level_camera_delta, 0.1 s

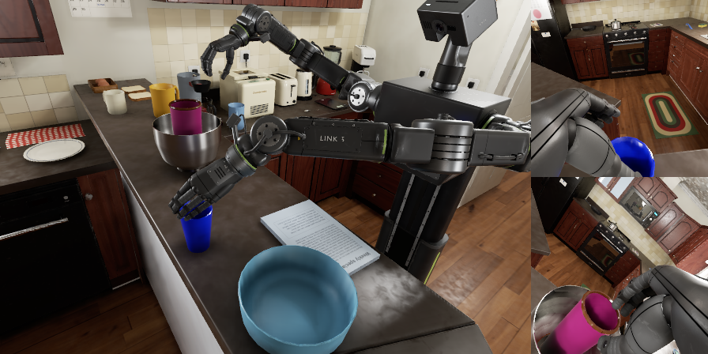R -132 204 903, -22 96 -18, -79 -29 -55, 32, tips 13 17 104, 17 61 105, 3 61 105, -10 62 102, -23 64 92. L -127 354 499, -45 82 36, 64 2 77, 81, tips 13 9 104, 18 -87 105, 3 -88 105, -10 -88 102, -24 -87 86. Camera 1609, 3 52 85, 100 -5 0

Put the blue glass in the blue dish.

R500500500t501500500i500500500m501500500r500500500l500500500 L499526500t500500500i500500500m500500500l500500500
